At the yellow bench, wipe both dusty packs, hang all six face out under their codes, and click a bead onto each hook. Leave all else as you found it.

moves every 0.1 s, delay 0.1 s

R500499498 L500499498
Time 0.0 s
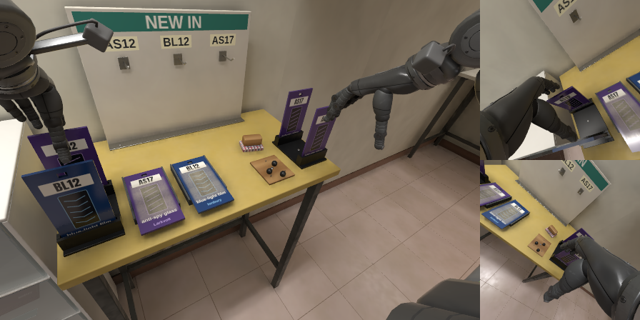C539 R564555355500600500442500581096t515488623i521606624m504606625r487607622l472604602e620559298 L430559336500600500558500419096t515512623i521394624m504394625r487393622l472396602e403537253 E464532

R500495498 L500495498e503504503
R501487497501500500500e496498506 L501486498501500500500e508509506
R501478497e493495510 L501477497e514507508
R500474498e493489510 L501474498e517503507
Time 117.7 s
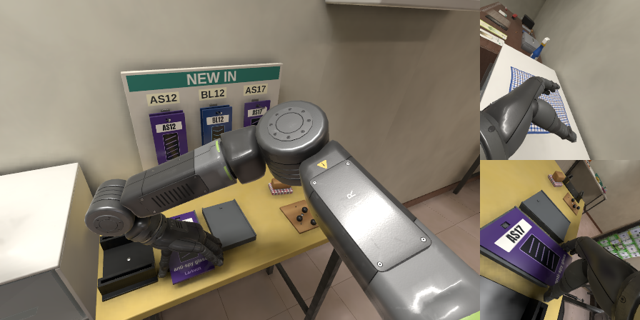C534 R478617329507599486591500541096t515488623i520605624m504606626r487606622l473602604e523539326 L372567323461518590592499540096t515512623i521395624m504394626r487393622l472395602e385597229 E476529

Rt500505501
Rt500507501m500496500r500496500l500496502
Rm500496500r500496500l500496502
Rm500496500r500496500
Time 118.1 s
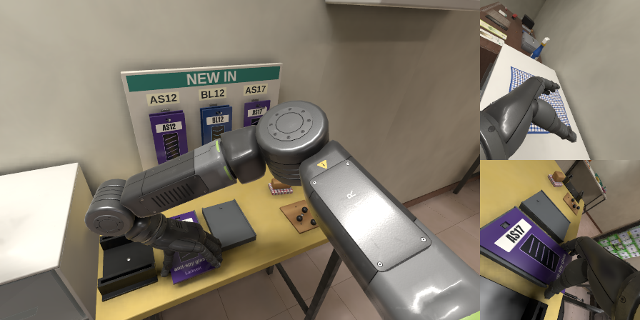C534 R478617328507599486591500541094t515493624i521605625m504601625r487601622l472596607e523539326 L372567323461518590592499540096t515512623i521395624m504394626r487393622l472395602e385597229 E476529

Rt500502501i500497501m500499500r500500499l500503499
Rt500513503i500492502m500497500r500499500
Rt500524504i500487503m500495500r500497501
Rt500526503i501487503m500493500r500495501
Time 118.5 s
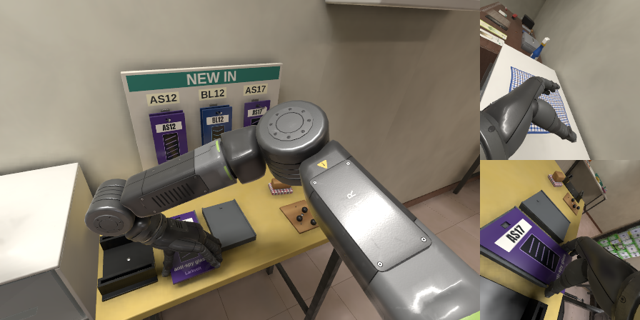C534 R478617329507599486591500541090t515496625i520602625m504600625r487600621l472596607e523539326 L372567323461518590592499540096t515512623i521395624m504394626r487393622l472395602e385597229 E476529

Ri501487503m500492500l500501500
Rt500524502
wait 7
R501496499
R501491500500500501500
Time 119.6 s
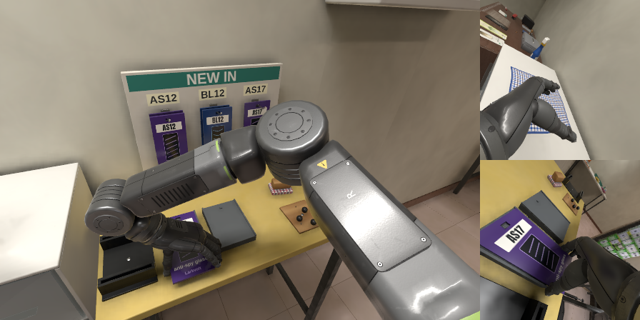C534 R479617329507599486591499541088t516497626i520601625m504598625r487599622l472597606e523539326 L372567323461518590592499540096t515512623i521395624m504394626r487393622l472395602e385597229 E476529

R500482501505500503500t499524502r500496501
R500475501510500505500
R500471501512500506500e507475495
R501472501512500506500i500492502e506475494
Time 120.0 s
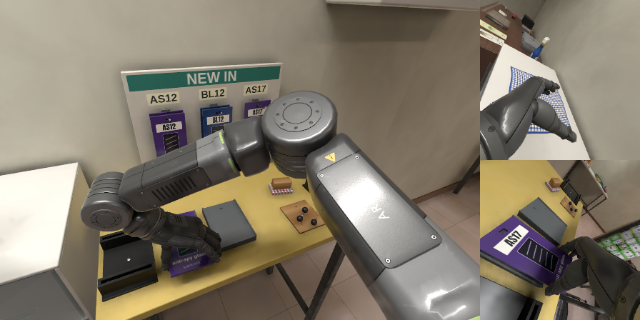C534 R478612329504599491591500541087t515497626i521600626m504598625r487598622l472597606e525534325 L372568323461518590592499540096t515512623i521395624m504394626r487393622l472395602e385597229 E476529

R501481501508500504500
R501494500503500501500
hold
hold
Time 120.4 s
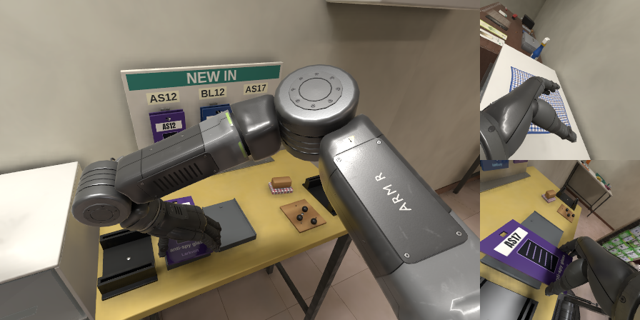C534 R478603330498600505591500541086t515497626i521599626m504598625r487599622l472597606e527526323 L373567323461518590592499540096t515512623i521395624m504394626r487393622l472395602e385597230 E476529

R502499499
hold
R505497511504500502500
R511495531510500504500
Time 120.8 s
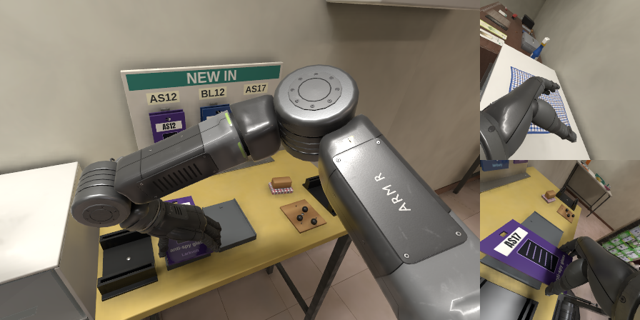C534 R478603330498600504591500541086t515497626i521599626m504598625r487599622l472597606e527527323 L373567323461518590592499540096t515512623i521395624m504394626r487393622l472395602e385597229 E476529

R518493546514501506500
R521493551516501506500
R523493548517501506500
R522494539516500506500e529509509
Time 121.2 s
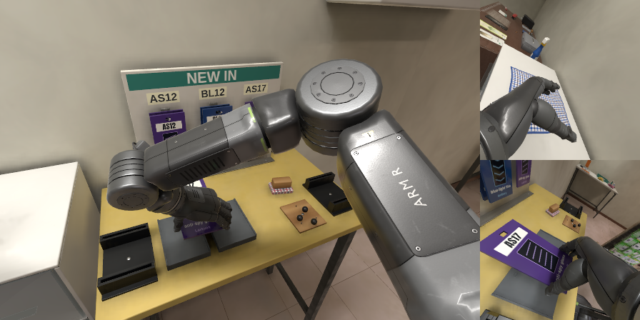C534 R483601347491597522592499540086t515497626i521599626m504598625r487599622l472597606e535525325 L373567323461518590592499540096t515512623i521395624m504394626r487393622l472395602e385597229 E476529

R523493532515500506500e540534517 Le500498499
R527494530516501507500e547551518
R532495530518502507500e548550512
R534493528520502507500e546541505
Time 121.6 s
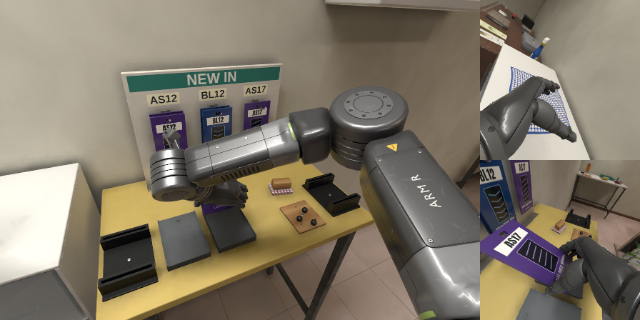C533 R491599362484590540592498540086t515497626i521599626m504598625r487599622l472597606e551537331 L372568323461518590592499540096t515512623i521395624m504394626r487393622l472395602e384597229 E476529

R535493526520501507500e544534499
R535493526519501508500e543529495
R535492527519501508500e542526492
R534494526519501507500t499522502i499493502m501492501r501495501e538527490
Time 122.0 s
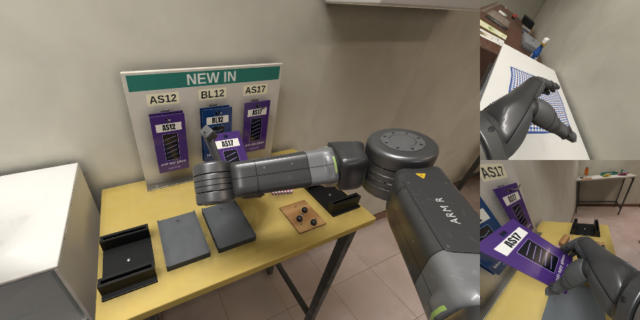C533 R506596376476572565593498537086t515497626i521599626m504598625r487599622l472597606e570551331 L372567323461517590592499540096t515512623i521395624m504394626r487393622l472395602e384597229 E476529

R534494527519501507500e536528487
R534494527519501507500e536531484
R534494527519500507500e532533482
R532494527519501507500e527536481
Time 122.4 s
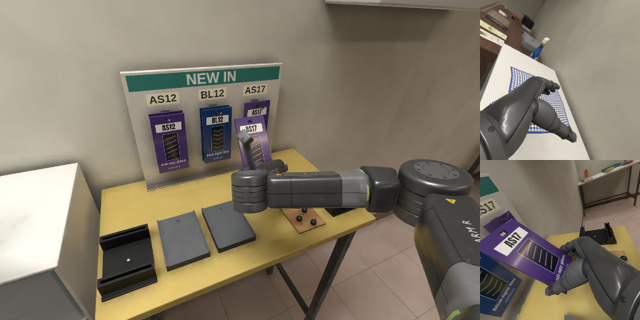C534 R518593386471553579593498536087t515497626i521599626m504598626r487599622l472597606e585563326 L372567323461518590592499540096t515512623i521395624m504394626r487393622l472395602e384597229 E476529

R528494528518501507500e519537482
R514496527512501504500e504529490
R502497525506500502500e493519498
R495498515
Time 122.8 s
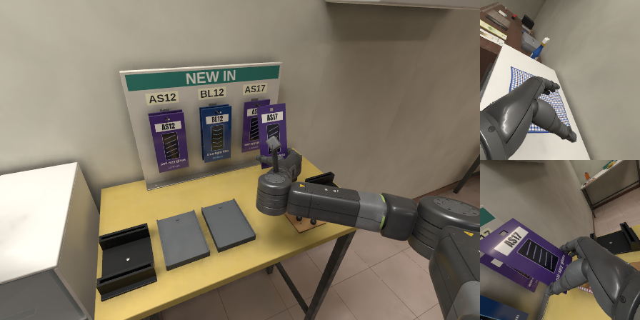C534 R530590400468528590594498534087t515497626i521599626m504598626r487599622l472597606e593576319 L372567323461518590592499540096t515512623i521395624m504394626r487393622l472395602e384597229 E476529

R497499504
hold
hold
hold
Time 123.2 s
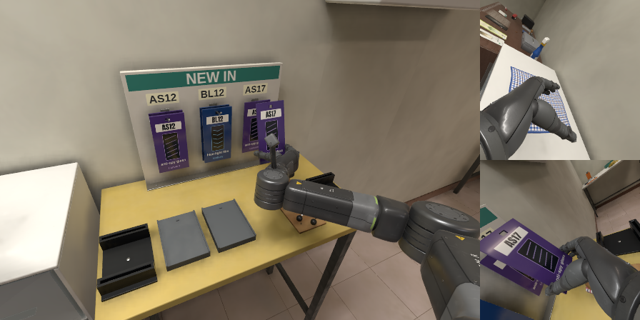C534 R529590404467526591594498535087t515497626i521599626m504598626r487599622l472597606e591578319 L372567323461518590592499540096t515512623i521395624m504394626r487393622l472395602e384597229 E476529

hold
R499499499
R499499499
R499499499
hold
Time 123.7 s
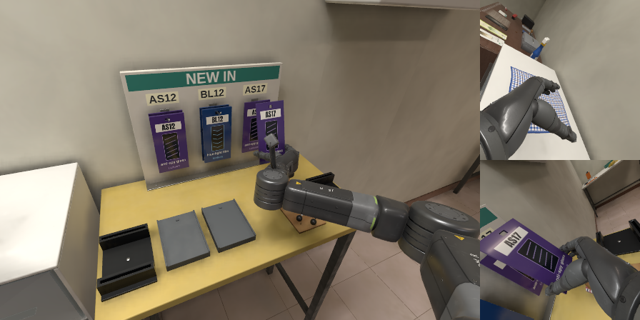C534 R529590404467526591594498534087t515497626i521599626m504598626r487599622l472597606e591578319 L372567323461518590592499540096t515512623i521395624m504394626r487393622l472395602e384597229 E476529

Rt501522501m500492500
hold
R498499503499500499500
R495501509498501499500e489508503
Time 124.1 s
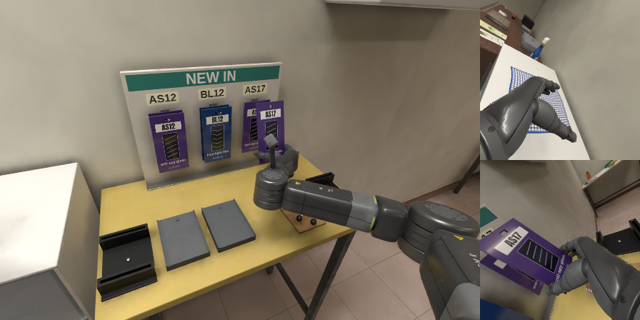C534 R529590404467526591594498534086t516498625i520599626m504598626r487599622l472597606e590578319 L372567323461518590592499540096t515512623i521395624m504394626r487393622l472395602e384597229 E476529

R494503512498501499500e487512502
R495505509e489512501
R497503507e492509500
R497505506e492510500
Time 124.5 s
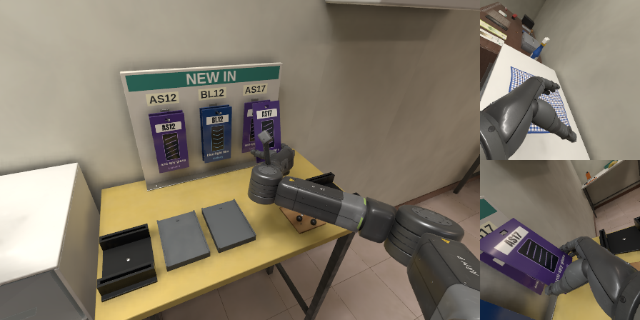C534 R527592409468529590594498534086t516498625i520599626m504598626r487599622l472597606e586582320 L372567323461518590592499540096t515512623i521395624m504394626r487393622l472395602e384596229 E476529

R497504507502500501500t499521502e492510500
R496505507503500502500e492511499
R496504508504500502500e491510499
R495504509505500502500e490510499
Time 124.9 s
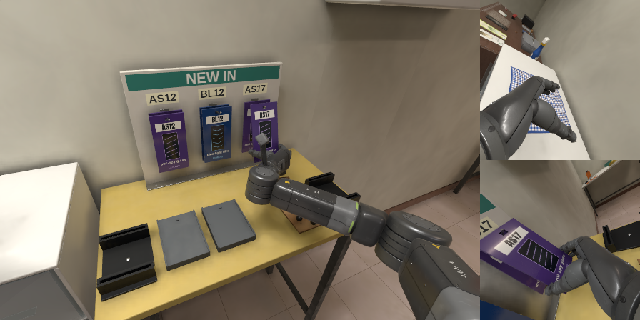C534 R525594412468526591594498534086t516498626i520599626m504598626r487599622l472597606e583586320 L372567323461518590592499540096t515512623i521395624m504394626r487393622l472395602e384597229 E476529

R495503510506500502500e488513499
R494502512507500503500e485516498
R494502513508500504500e483517497
R494502514508500504500e481516497
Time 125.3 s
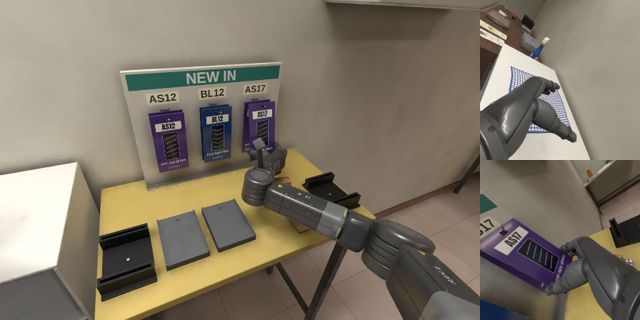C534 R523595416467518593594498534086t516498626i520599626m504598626r487599622l472597606e578591319 L372567323461518590592499540096t515512623i521395624m504394626r487393622l472395602e384597229 E476529

R494502513508500503500t498521501i500494501e479517496
R495502511507500503500e479519494
R497503507e483516494
hold
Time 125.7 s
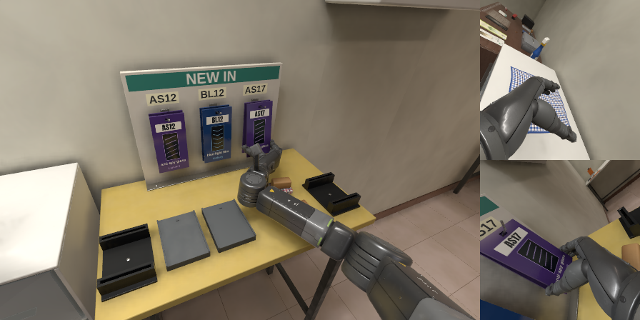C534 R521597423466506594594500534086t514498625i521599626m504598626r487599622l472597606e570599318 L372567323461518590592499540096t515512623i521395624m504394626r487393622l472395602e384597229 E476529

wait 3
Rt501521502i499495501
Rt500515502i499497501m500494500r500497501
Rt500504501i500499500m500498500r500499500
Rt499500500i500501500m500501500r500501500
Rt500499500i500502500m500502500r500502500l500501499
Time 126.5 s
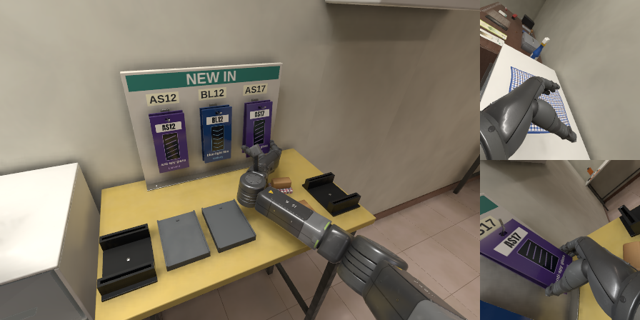C534 R521597423467506594594500534087t515497625i520599626m504598626r487599623l472597606e568601317 L372567323461518590592499540096t515512623i521395624m504394626r487393622l472395602e384597229 E476529

Rt500499500m500503500r500503500l500502499
Rt500499500m500503500r500503500l500503499
Rt500498499m500503500r500503500l500503499
hold
